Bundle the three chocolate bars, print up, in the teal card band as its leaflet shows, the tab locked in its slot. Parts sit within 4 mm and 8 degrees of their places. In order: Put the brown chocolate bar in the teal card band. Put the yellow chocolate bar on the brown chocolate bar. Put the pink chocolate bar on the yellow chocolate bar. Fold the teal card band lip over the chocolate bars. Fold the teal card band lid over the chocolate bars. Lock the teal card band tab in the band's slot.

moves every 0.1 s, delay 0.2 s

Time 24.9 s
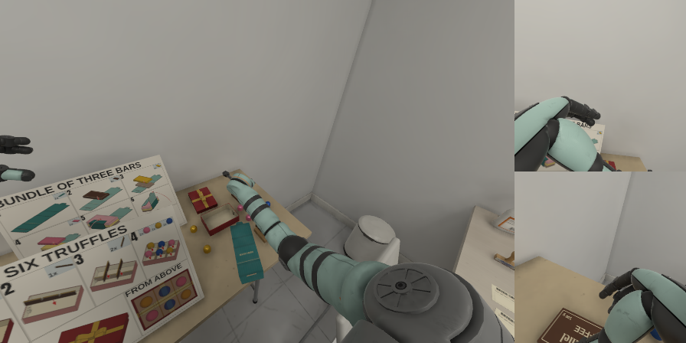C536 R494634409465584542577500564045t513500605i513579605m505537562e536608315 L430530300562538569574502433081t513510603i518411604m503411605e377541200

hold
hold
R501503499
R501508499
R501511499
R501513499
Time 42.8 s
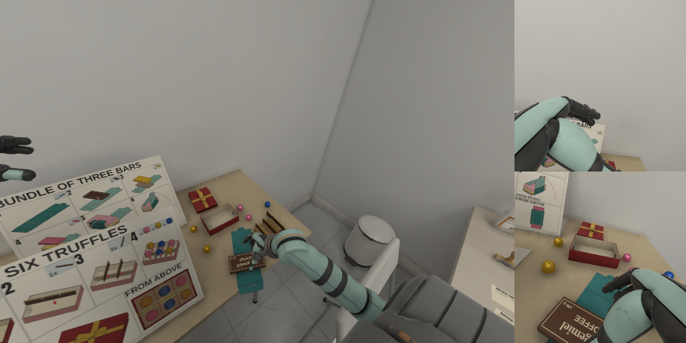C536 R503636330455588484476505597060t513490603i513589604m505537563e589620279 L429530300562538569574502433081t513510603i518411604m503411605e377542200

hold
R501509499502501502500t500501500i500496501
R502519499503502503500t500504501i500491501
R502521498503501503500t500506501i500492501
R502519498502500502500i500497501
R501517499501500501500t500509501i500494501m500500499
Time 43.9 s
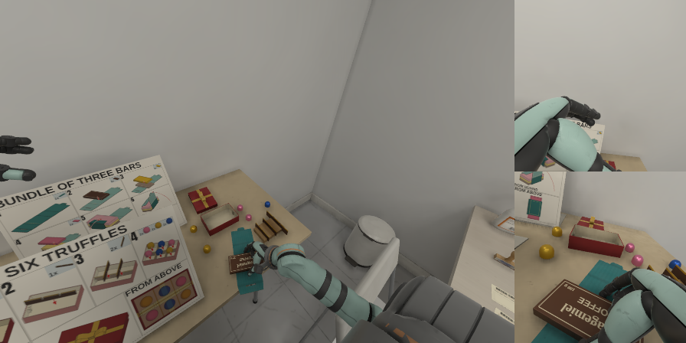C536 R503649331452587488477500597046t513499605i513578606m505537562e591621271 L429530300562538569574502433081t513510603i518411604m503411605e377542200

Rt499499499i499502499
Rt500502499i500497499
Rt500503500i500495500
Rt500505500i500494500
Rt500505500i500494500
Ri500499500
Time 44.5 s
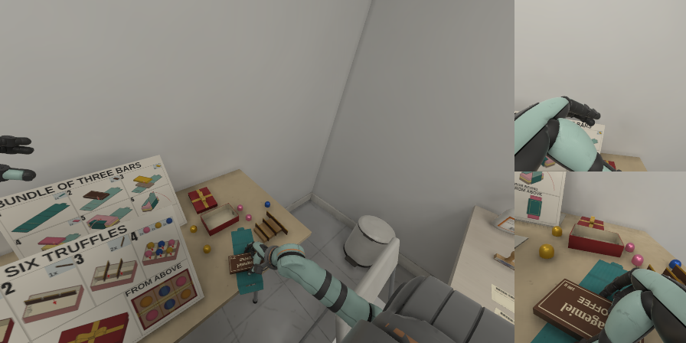C536 R503649331452587488477500597042t513502604i513576605m505537562e591621271 L429530300562538569574502433081t513510603i518411604m503411605e377542200

Rt499500500i500499500
Rt500505500i501493500m500500499
Rt500510500i501487500m500500497
Rt500514499i501485499
Rm500500497
R500497500t501515499i501485499m500500497
R500495501
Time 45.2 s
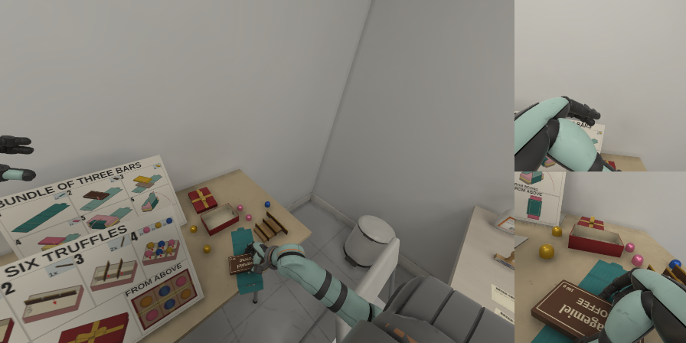C536 R503649331452587488477500597036t513506604i513571605m505537560e591621271 L429530300562538569574502433081t513510603i518411604m503411605e377542200

Rm500500497
hold
R501498499
Rm500500498
hold
R500499501
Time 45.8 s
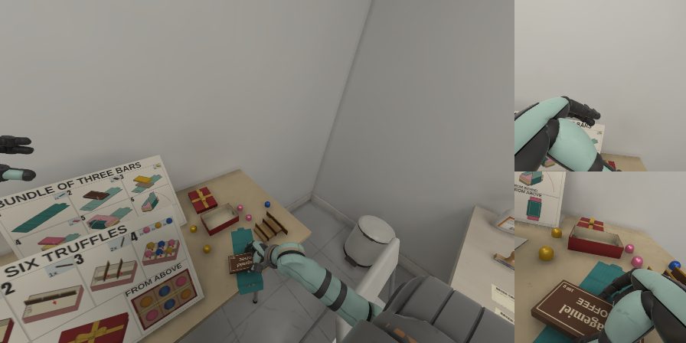C536 R503648331452587488477500597036t513506604i513571605m505537555e591621271 L429530300562538569574502433081t513510603i518411604m503411605e377542200

R500500502501501501500m500501499
R500501501
R500502500
hold
hold
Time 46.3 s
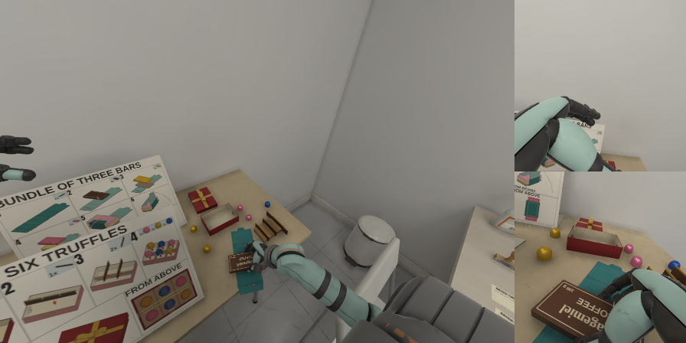C536 R503649332451586489478499598036t513506604i513571605m505538553e590621271 L429530300562538569574502433081t513510603i518411604m503411605e377542200

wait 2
Rt500511500i500489499
Rt500504500i500496500
Rt500499500i500501500
Rt500499500i500501500
Rt500498500i500502500
Rt500498500i500502500
Rt499494500i500506500m500500501
Rt499493500i500508500m500499504
Rt499493500i500507500m500500505
Rt498495500i500502500m500500505
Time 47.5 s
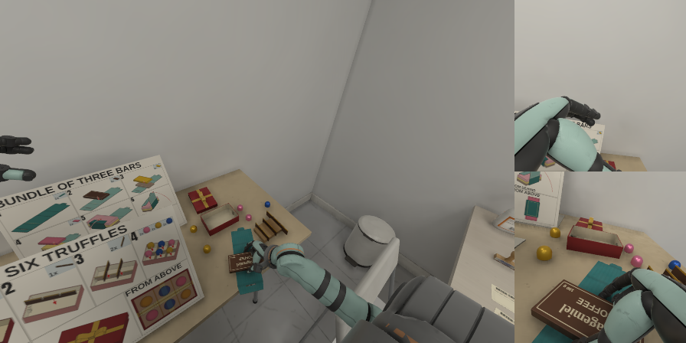C536 R503649332451586489478499598042t514502604i513575605m505538553e590622271 L429530300562538569574502433081t513510603i518411604m503411605e377542200

Rm500500505
Rt499500500m500499504
R501497499t500502500i500499500
R501490499t500503500
R501482498t500503500
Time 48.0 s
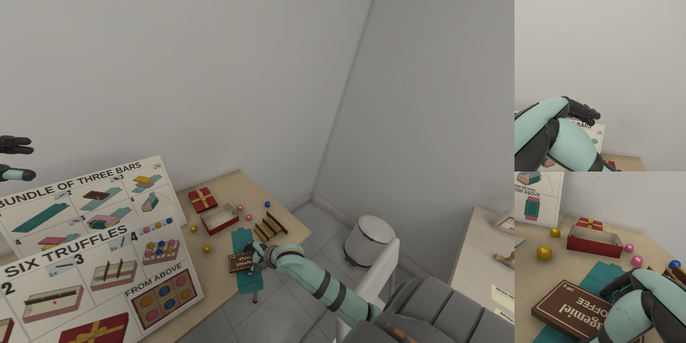C536 R503649332451586489478500598052t512494605i513581605m505537561e590622271 L429530300562538569574502433081t513510603i518411604m503411605e377542200

R501475495
R502472491
R502477491
R502484493
hold
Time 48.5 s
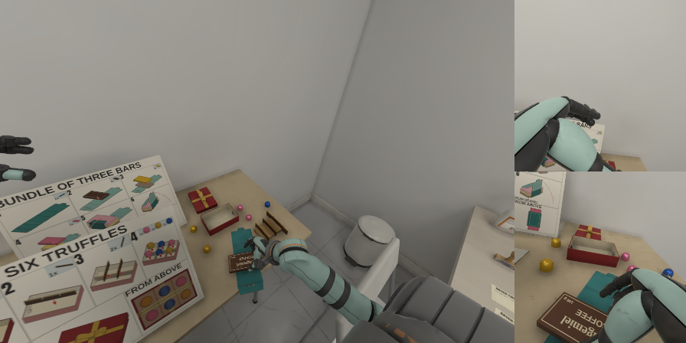C536 R503639330451586490478499598047t512498605i513580606m505536562e591621272 L429530300562538569574502433081t513510603i518411604m503411605e377542200

R501497498
hold
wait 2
Li499500500m500506500
Li498500500m500528495
Li496500500m501547477
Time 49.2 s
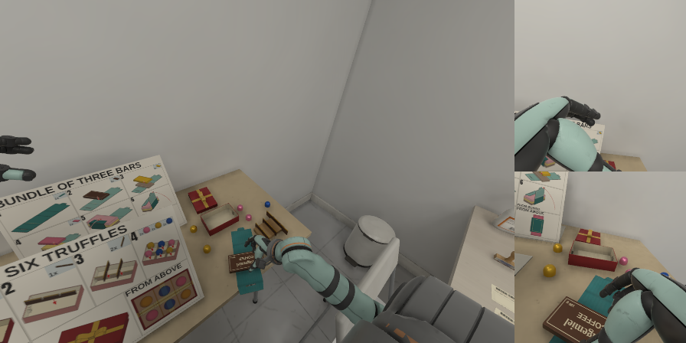C536 R504635328451586489478499598047t512498605i513580606m505536562e591621272 L429530300562538569574502433081t513510603i518411604m503411605e377542200

Li496500500m502542464
Lm503523467
hold
Lm500502493
Lm500500495
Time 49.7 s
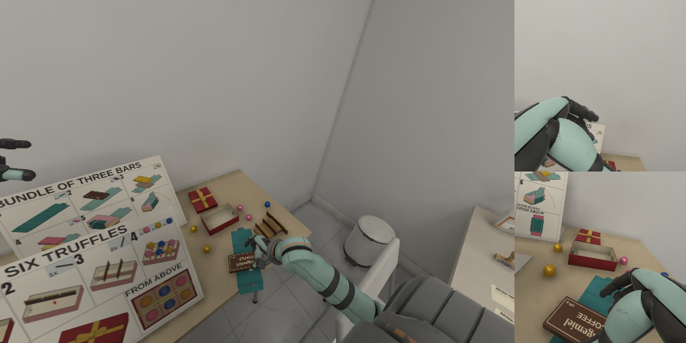C536 R504635328451586489478499598047t512498605i513580606m505536562e591621272 L429530300562538569574502433061t513510603i513412604m505463569e377542200

L500500499t500498501i500503501
L493507498503501498500t500495501i500505501m500500498
L484516496507502496500i500505501
L474525492509502495500t500495501i500504500
L467531488510503494500i500500499
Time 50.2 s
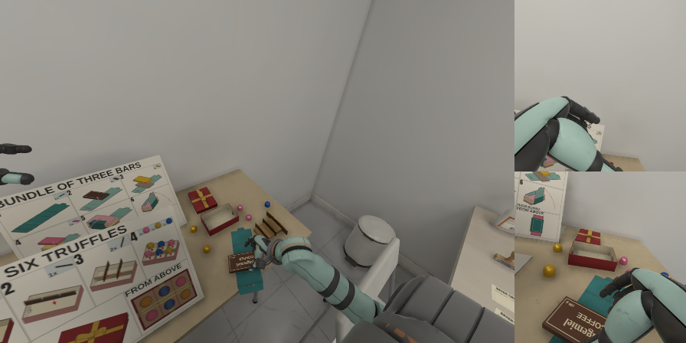C536 R504635328451586489478499598047t512498605i513580606m505536562e591621272 L427533300563534569573502432055t513508604i513417606m505463562e377543198

L465532483507502495500t500497500
L466531480502498496500t500498500
R501499500 L470526479496493498500t500492501i500503500m500500499
L474520478491489499500t500501499i500494498m499500500
L478516476489486499500t500496500i500498499m500500499
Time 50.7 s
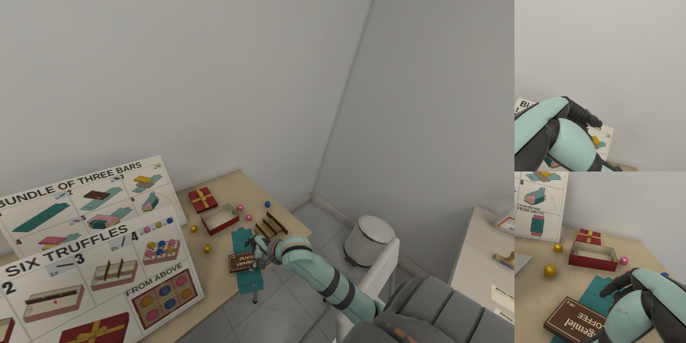C536 R504635328451586489478499598047t512498605i513580606m505536562e591621272 L409549292566521572574503432046t513502605i513423607m505463562e381552176

L481514475488486499500t500481500i500513500m500500498
L482513474488486500500t500502499i500496498m501500500
L481513472488485501500t500494500i500500499m501500500
L479513469487485501500t500511499i500486497m500500502
L478514466487486501500i500490497
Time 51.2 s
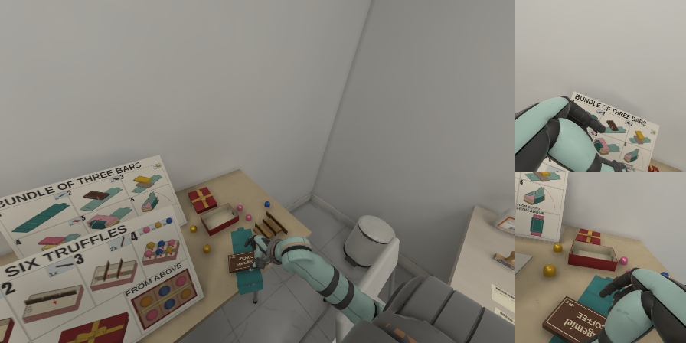C536 R503635328451586489478499598047t512498605i513580606m505536562e591621272 L396559279547537581588491453034t513493605i513430608m505463561e388544161

L478515463488486502500i500491497
L477516461488486502500i500494498
L476518460489487502500i500496498
L476521459490488502500i500496498
L477522459491489502500i500496498
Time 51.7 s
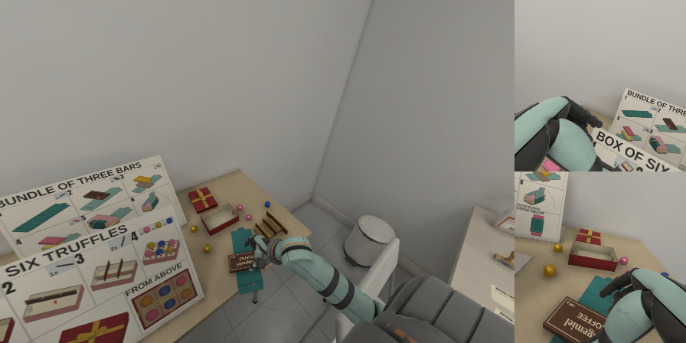C536 R504635328451586489478499598047t512498605i513580606m505536562e591621273 L383568260524556580597487480045t513501605i513423607m505463563e396556149

L477524460492489502500i500496498
L478527462493490502500i500496498
L479529463494491502500i500496498
L481532465495490502500i500497498
L484536468496489502500i500497498
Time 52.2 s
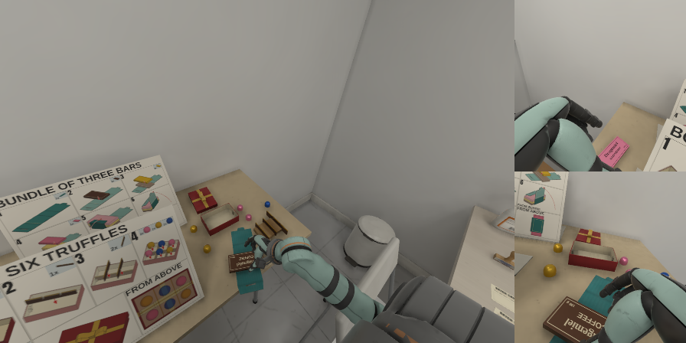C536 R504635328451586489478499598047t512498605i513580606m505536562e591621273 L369583238507567574599489501046t513502605i513423607m505463563e409567137

L489541474496488502500i500497498
L494545479496486502500i500496498
L502546488495485502500i500496498
L509545497495483502500i500496498
L516541506495482501500i500496498
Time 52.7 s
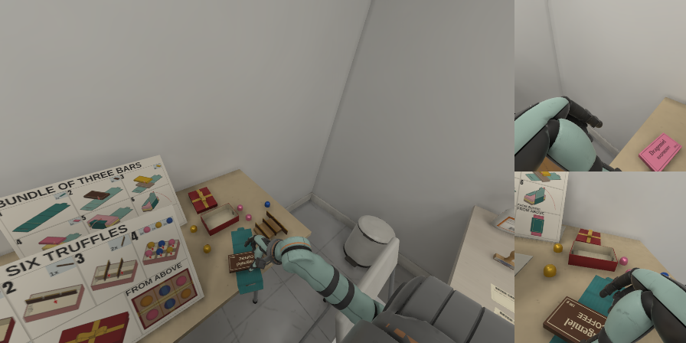C536 R503635328451586490478499598047t512498605i513580606m505536562e591621273 L362606223488572568597494524046t513502605i513423607m505463563e423582133

L521537512494483500500i500497498
L523532515494484500500i500497498
L524527517495485500500i500497498
L519519514496488499500i500496498
L513512510497492499500i500496498
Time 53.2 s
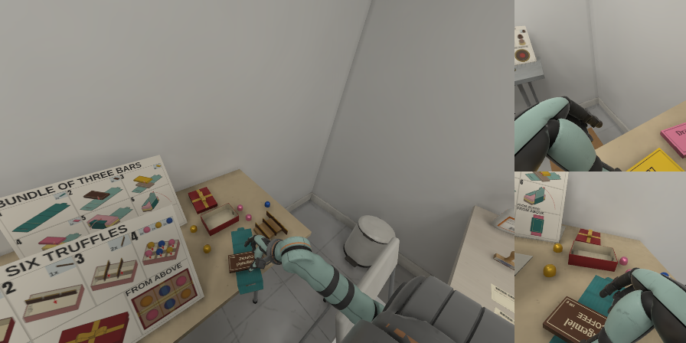C536 R503635328451586490478499598047t512498605i513580606m505536562e591621273 L371627227467578554585499553046t513502605i513423607m505463563e431607147

L507506505i500496498
Li500496498
Li500496498
Li500496498
Li500497498
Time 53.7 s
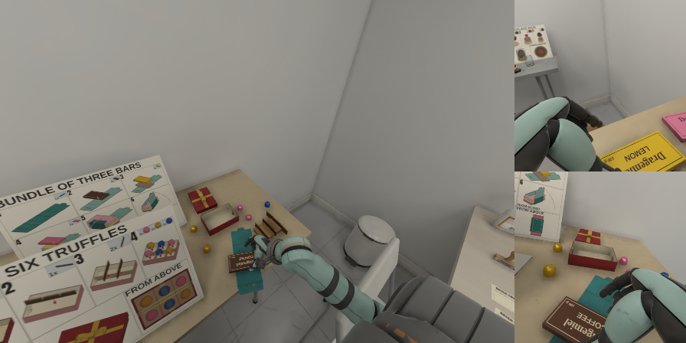C536 R503635328451586490478499598047t512498605i513580606m505536562e590621272 L375632231463580548579500561046t513502605i513423607m505463563e437618158

Li500497498
L500498499i500497498
Li500496498
L500498499i500496498
Li500496498
Li500496498
Li500497498
L499503503t500502500i500495498
L496511508
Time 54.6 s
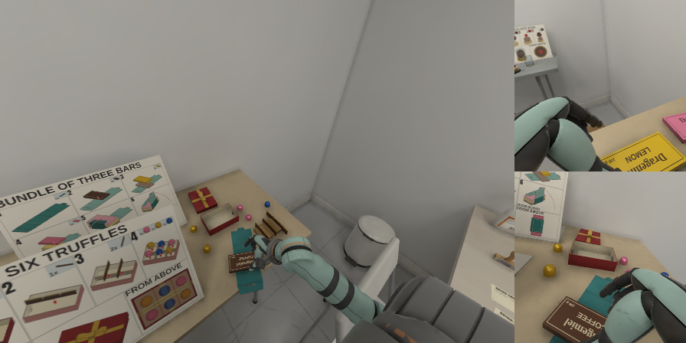C536 R503635328451586490478499598047t512498605i513580606m505536562e591621273 L375632230463580548579500561046t513502605i513423607m505463563e437617157

L492519512
L489524514
L489523514500499500500e499509517
L491520513e503510517
L493516510
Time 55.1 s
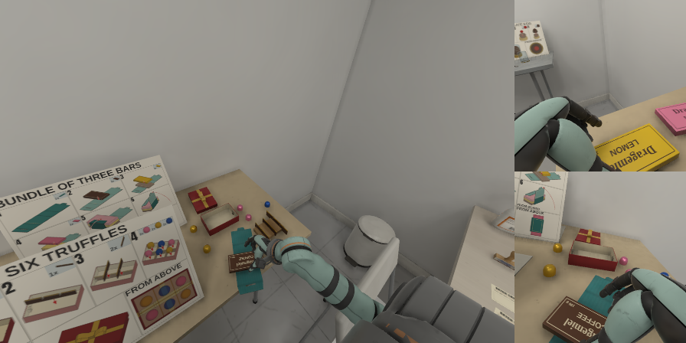C536 R503635328451586490478499598047t512498605i513580606m505536562e591621273 L371642236463580547579500562049t513504605i513422607m505463563e435619161

L495512508
L497508505
hold
hold
hold
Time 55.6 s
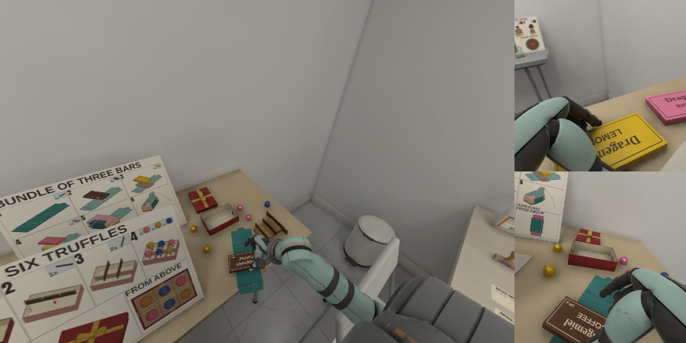C536 R503635328451586489478499598047t512498605i513580606m505536562e591621272 L368649241462580547578500562049t513504605i513421607m505463563e434622168

hold
Lt500497500
Lt500495500i500498499
Li500498499
Lt500496500i500498499
Lt500496500i500497498
Lt500496500i500496498
Lt500496500i500492498
Lt500496500
hold
Lt500498500i500499500m500500499
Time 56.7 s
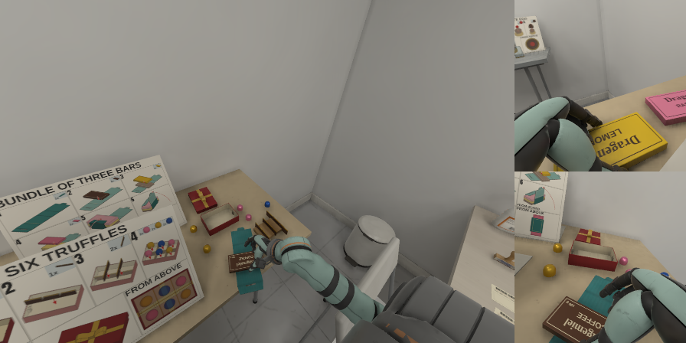C536 R503635328451586489478499598047t512498605i513580606m505536562e591621272 L368649241463580547578500562040t513495605i513422607m505463563e434622168

Lt500493500i500506501m500500497
Lt500488500i500512502
Lt500488499i500511501m500500497
Lt500490499i500510501m500500497
L500498499t500490499
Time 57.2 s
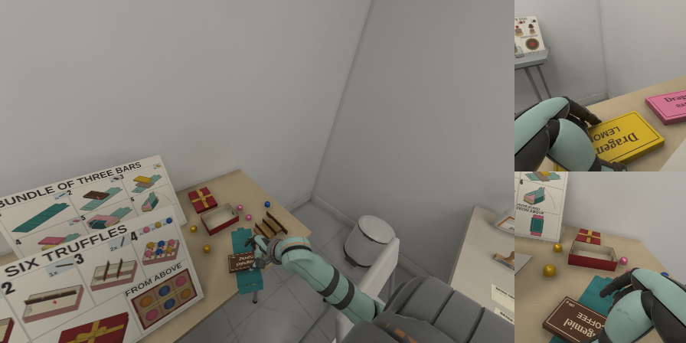C536 R503635328451586489478499598047t512498605i513580606m505536562e591621272 L368649241463580547579500562035t513490605i513422607m505463560e434622168

L500491499t500489499i500510500m500500497
L500481500
L500472500t501488499m500500497e498501505
L501467499i501511500e497501506
L500472499
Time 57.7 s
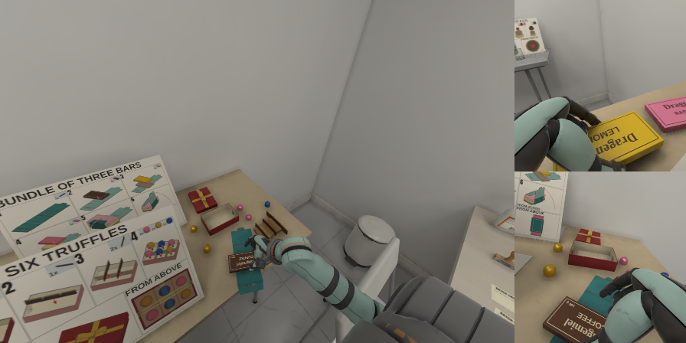C536 R504635328451586490478499598047t512498605i513580606m505536562e591621273 L368644241463580547578500562033t512489605i513423606m505463556e435622168

L500480500t501488498i501512500m500499498
L500489500
hold
L501499500500500500500
hold
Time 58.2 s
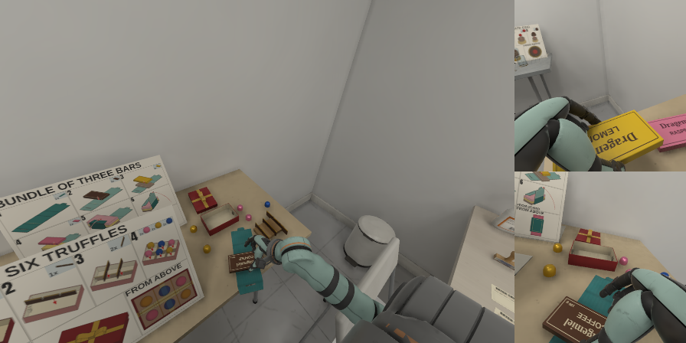C536 R503635328451586489478499598047t512498605i513580606m505536562e591621272 L368634241463580547579500562033t512489604i513423606m505462553e434623171

hold
L500498499
R504498502 L499492499500503499500
R512498507 L499481500501508498500
R522499513 L498471501502512497500e484491492
R530499518 L497464502503515496500e478488491
R535498522 L496461503503517495500e476487492
R538498524 L496460503503518495500e474485494
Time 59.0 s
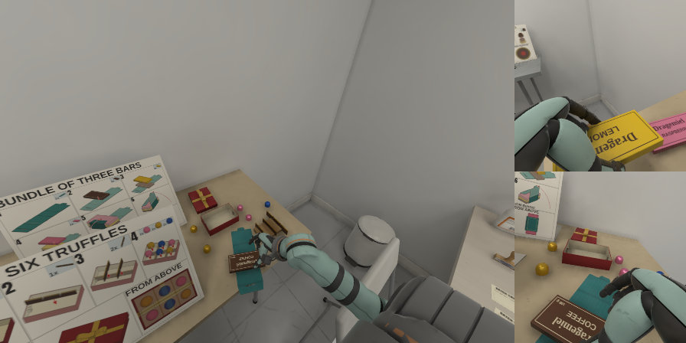C536 R509635331451586489478500598047t512498605i513580606m505536562e595618273 L367627241471580552585497553033t512489604i513423606m505462553e430621169

R538499523 L498460503504518496500e474484494
R534499520 L500462504504518497500
R526498516 L501463505504518497500
R518498511 L502464505505518497500
R510499506 L503465505505518497500
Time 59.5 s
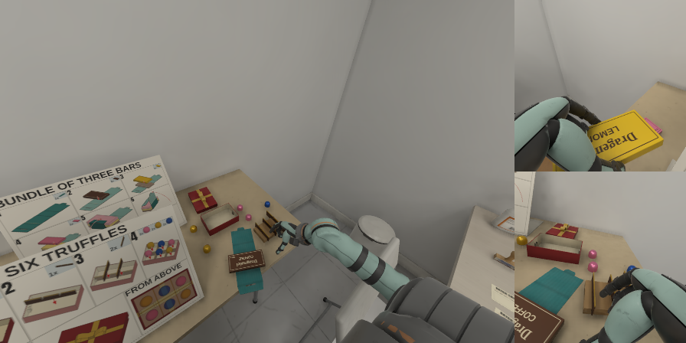C536 R528635344451586489478500598047t512498605i513580606m505536562e609606276 L367607244496578563597487522033t512489604i513423606m505462553e416613166

R504499502 L504466506505518498500
L505467508505518498500
L507468509505517499500e483486505
L509469510505517499500e484488509
L512470511505518499500
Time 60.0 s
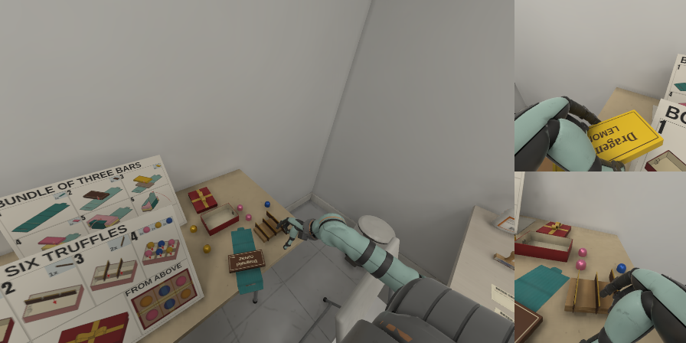C536 R533635347451586489478499598047t512498605i513580606m505536562e612602277 L369588248522572566597482486033t512489604i513423606m505462553e404602164

L514471512505518500500t502488499
L515473513505517501500
L518474515505517501500e486491515
L521475516505518501500e486491518
L524476519505518502500e486490519
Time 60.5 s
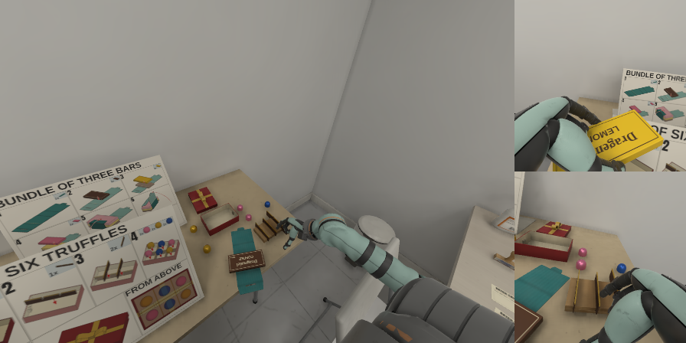C536 R533635347451586489478499598047t512498605i513580606m505536562e612603277 L377572254544566560587485454033t513489604i513423606m505462553e395594169

L527477521504517504500e486488522
L531479523503517505500e486488525
L536481526503517505500e486488528
L540484529502516506500e486485532
L542487530500514507500e486483535
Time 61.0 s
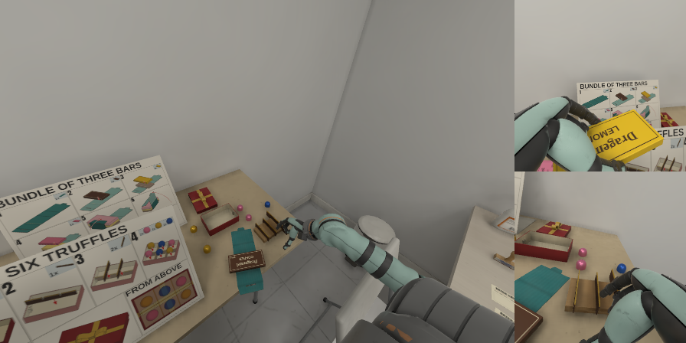C536 R533636347451586489478499598047t512498605i513580606m505536562e612603277 L391561265558566548568493427033t513489605i513423606m505462553e387588180

L543490531499513507500e488482538
L545493531499511508500e491482541
R501498499 L546495530499509508500e494481544
L546498529498508508500e498482547
L547501528497507509500e502482550
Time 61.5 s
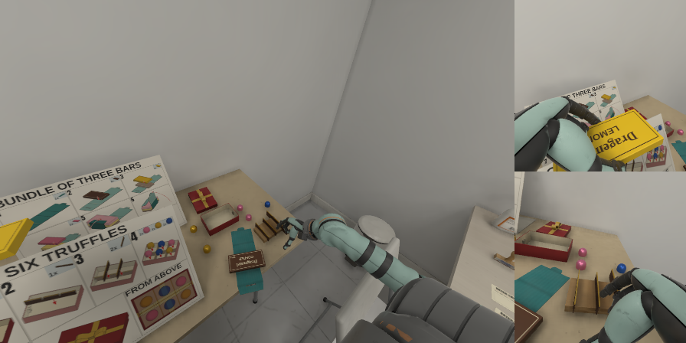C536 R533635347451586489478499598047t512498605i513580606m505536562e612603276 L414555282560574531546500411033t513489605i513423606m505462553e380577200

L547503528498506508500e507483550
L547507526498505507500e511487549
L547511523497505507500e516491549
L547516521497505506500e519497545
L546520519498505503500e522504539
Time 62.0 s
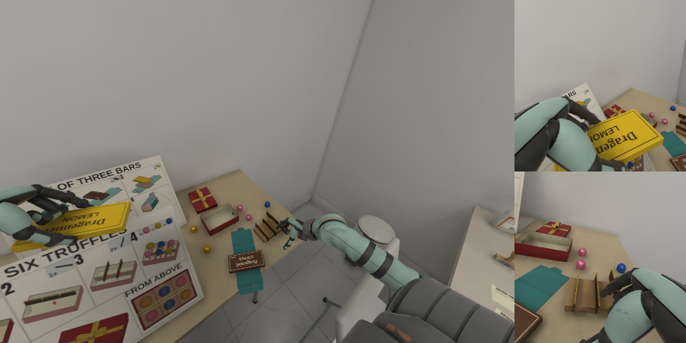C536 R533635347451586489478500598047t512498605i513580606m505536562e612602276 L439557297551584519534500406033t513489605i513423606m505462553e382567226

L545524516498505501500e524512534
L543528513498504500500e526520529
L540532512499504499500
L537536511499504498500
L534539511500503497500
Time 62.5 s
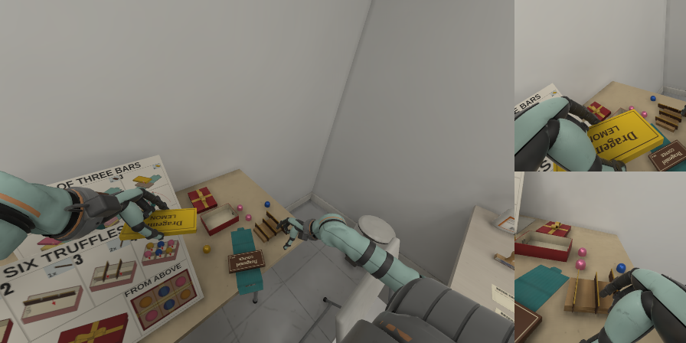C536 R533635347451586489478500598047t512498605i513580606m505536562e612602276 L463570307546588509525496403033t513489605i513423606m505462553e394570247

L532540511500502496500
L531541510501502496500e529541501
L529543510501501496500e529541496
L527544511501500496500
L525545511502499496500
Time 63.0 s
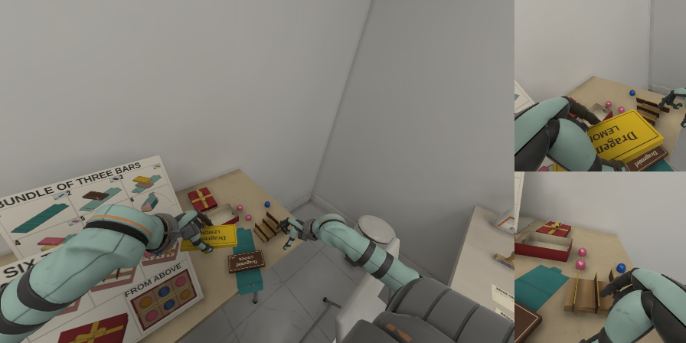C536 R533635347451586489478500598047t512498605i513580606m505536562e612602276 L481592314551586504518494402033t513489605i513423606m505462553e408588252

L523546512503498496500
L521546512503498496500
L520545512503497497500
L518542512503497497500t500488498
L514534510503497498500
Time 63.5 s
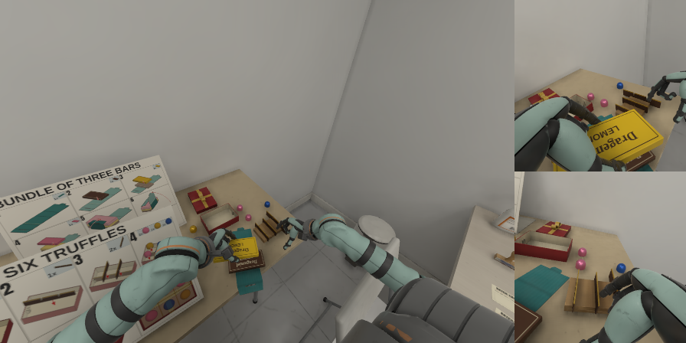C536 R533635347451586489478499598047t512498605i513580606m505536562e612602276 L495617321557582506519494402033t514489605i513423606m505462553e422605248

L509523506
L506513502502499499500
L502504500501499499500
hold
hold
